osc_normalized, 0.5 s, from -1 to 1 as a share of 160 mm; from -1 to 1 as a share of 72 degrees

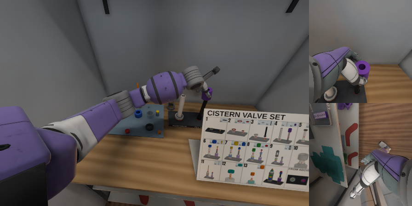R 140 -107 677, 11 99 -12, 17 -14 -97, 96, tips 15 -12 123, 21 106 124, 4 106 125, -13 107 122. L 706 93 1041, 42 -54 -73, -79 -61 0, 44, tips 15 -16 125, 24 -75 126, 7 -75 125, -10 -43 56. Base. Head 35 37. Camera 154 50 1337, 65 45 -61, 57 -82 0

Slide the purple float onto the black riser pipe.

[0.000, 0.000, 0.000, 0.000, 0.000, 0.000, -1.00, 0.000, 0.000, 0.000, 0.000, 0.000, 0.000, 0.000, 0.000, 0.000, 0.000, 0.000, 0.000, 0.018, -0.025, -0.047, 0.061, 0.047, 0.000, 0.39, 0.000, 0.000, 0.000, 0.000, 0.000, 0.000, 0.000, 0.000, 0.000, 0.000, 0.000, 0.000, 0.000, 0.000, 0.000, 0.000, 0.000]
